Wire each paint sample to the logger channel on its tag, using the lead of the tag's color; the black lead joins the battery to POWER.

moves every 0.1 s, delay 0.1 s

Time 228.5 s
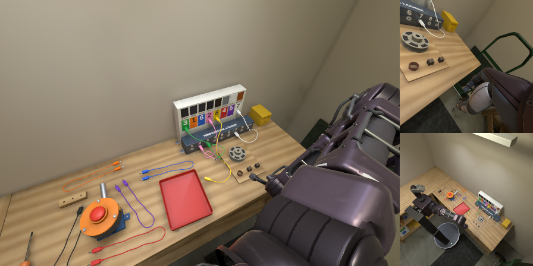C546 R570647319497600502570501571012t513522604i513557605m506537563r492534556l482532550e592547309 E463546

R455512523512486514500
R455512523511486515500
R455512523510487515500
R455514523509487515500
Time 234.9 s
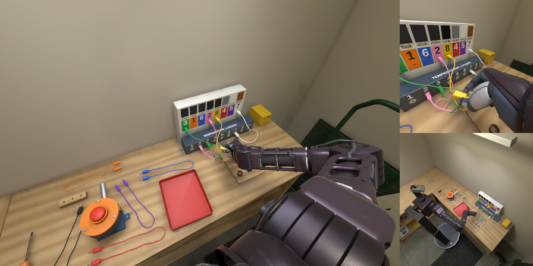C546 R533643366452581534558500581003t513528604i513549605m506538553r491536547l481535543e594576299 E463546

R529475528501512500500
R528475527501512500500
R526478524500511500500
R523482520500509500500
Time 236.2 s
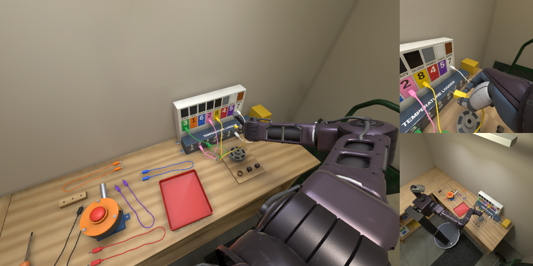C546 R548628382461581544575500566002t514529604i513550606m506538553r491536547l481535543e594564305 E463546

R507503501500501500500 B493464499
B491456498
R507510512499500501500 B491452500
Rt500507498i502490497 B491451501
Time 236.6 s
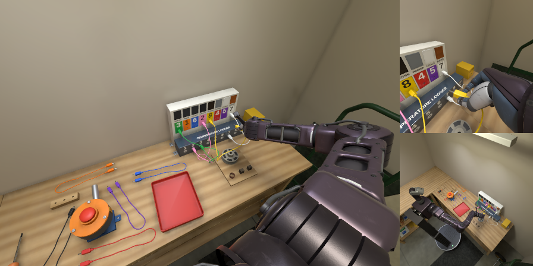C545 R550628387462581545576499565002t514529604i513550606m506538553r491536547l481535543e595568312 E463546

B492454501
B493462501
B494471501
B496482500
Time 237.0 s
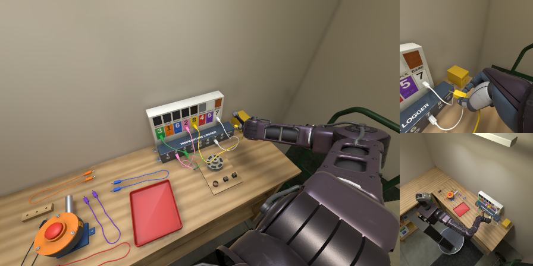C545 R548629386461581545576500566002t514528604i514550606m506538553r491536547l481535543e592568309 E463546

B499493500
hold
hold
hold
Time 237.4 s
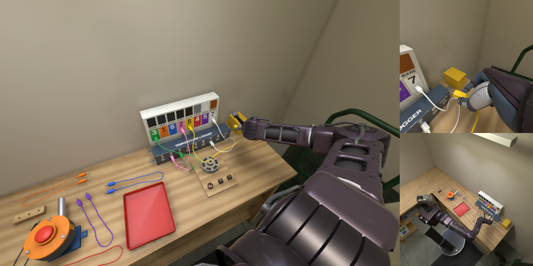C545 R548629386461581545575500566002t514528604i514549606m506538553r491536547l481535543e593568309 E463546

hold
hold
hold
hold
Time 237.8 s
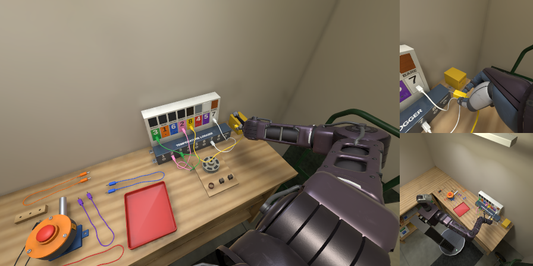C545 R549629387461581545576500565002t514528604i514549606m506538553r491536547l481535543e593568309 E463546

hold
R502503502
R502510502e500505501
R502518502e500514501
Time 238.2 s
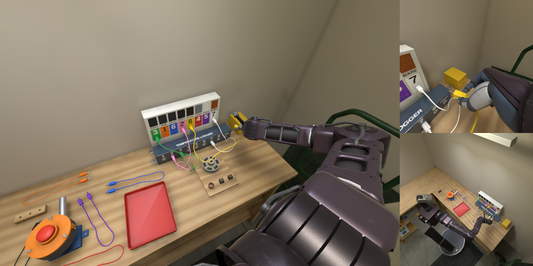C545 R549629387462581545576500566002t514528604i514549606m506538553r491536547l481535543e594568309 E463546

R501526502e500522500
R501530502e499526499
R501526501e499523500
R501522502e500518501
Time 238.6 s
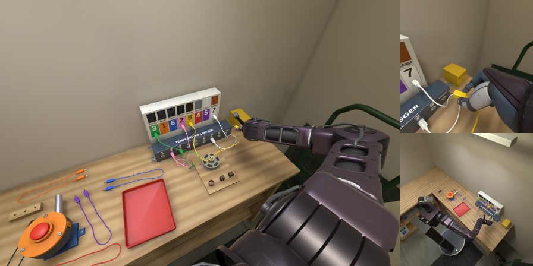C545 R549630387461581545576500566002t514528604i514549606m506538553r491536547l481535543e593570309 E463546

R501521502e500517501
R501521502e500517501
R501522502e500518501
R501521501e501517501
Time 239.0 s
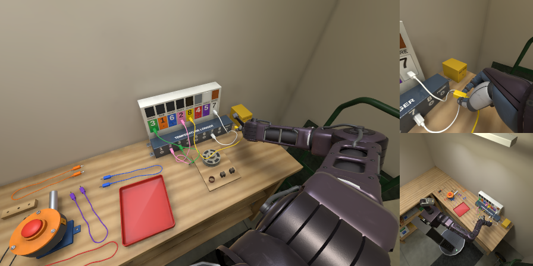C545 R549630387461581545576500566002t514528604i514549606m506538553r491536547l481535543e593570309 E463546

R501516502e501512502
R501508502
hold
hold
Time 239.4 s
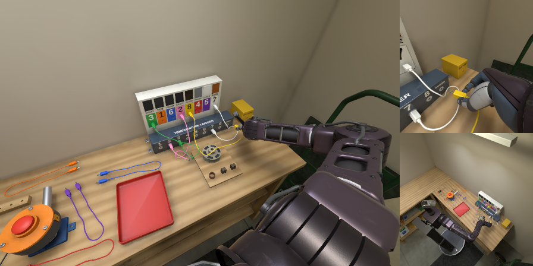C545 R549628387461581545576500566002t514528604i514549606m506538553r491536547l481535543e593568309 E463546

hold
hold
hold
R492507507498506503500
R482512512495513507500
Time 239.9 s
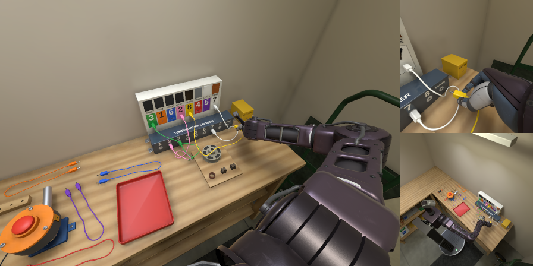C545 R549628387461581545576500566002t514528604i514549606m506538553r491536547l481535543e593568309 E463546

R474519516493517510500
R473525518493517510500
R479530517495511507500t500509497i501489496
R488531514498505503500t500511497i502487495
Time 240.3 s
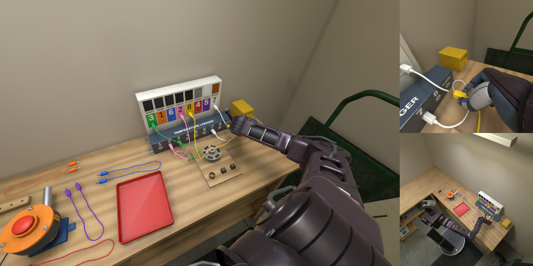C545 R540635392461580546587514547002t514528604i514549606m506538553r491536547l481535543e582586312 E463546

R494528512t500513496i502485494
R496522510t501516494i503484493
R498514507t501518493i503482492
Rt501512496i502488495m500500499r500500499
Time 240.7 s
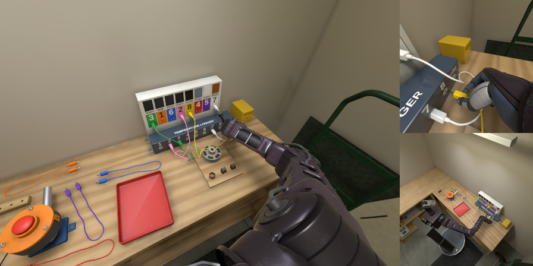C545 R536645397461580547588518543002t514528604i513549605m506538553r491536547l481535543e572595313 E463546

Rt500507498i498491497
R502502502t501508498
hold
hold
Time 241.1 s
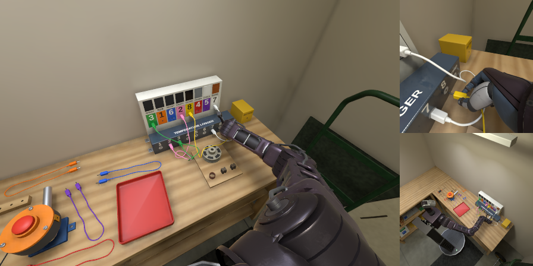C545 R536646397461580547588517543003t512528604i513549606m506538552r492536547l481535543e571595313 E463546

hold
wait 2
R500503503
R499503503
hold
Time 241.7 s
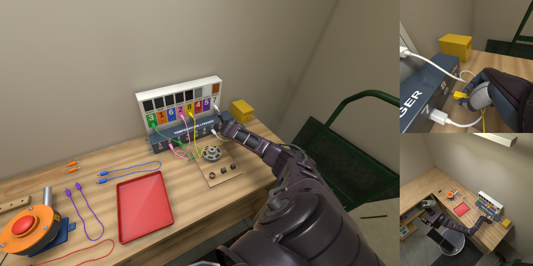C545 R536646398461580547588517543003t512528605i513549606m506538552r492536547l481535543e570595313 E463546

hold
hold
R500502502500503500500
R499501503500505500500
R499501504500504501500
